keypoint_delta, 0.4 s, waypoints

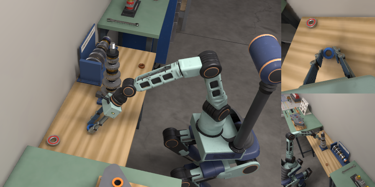R -129 1109 949, -57 81 -12, -21 0 98, 40. Base. Camera 1136, 6 68 73, 100 -9 0

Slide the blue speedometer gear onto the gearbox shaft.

R510353548489499521504499511 B500500500
